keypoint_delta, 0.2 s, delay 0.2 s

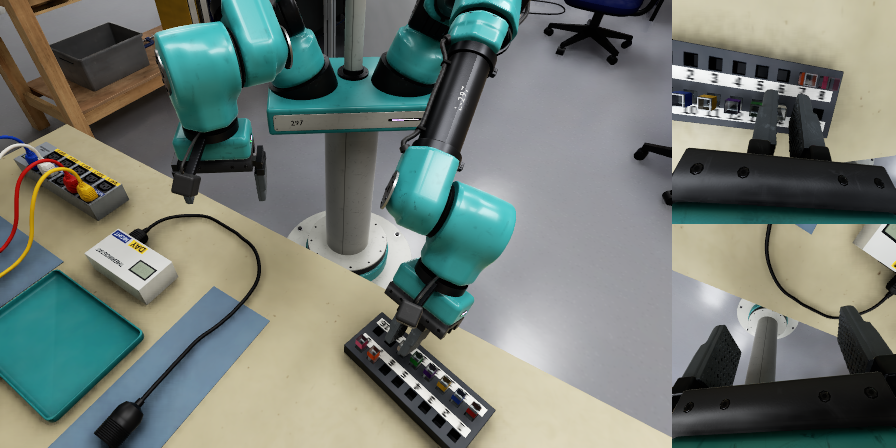R -159 419 466, 0 100 0, -100 0 -7, 94. L 99 535 288, -36 87 -33, -69 -1 73, 15. Camera 1412, 1 73 69, 100 -1 0

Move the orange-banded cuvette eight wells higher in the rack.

R500500500 L458494491505503504505503504
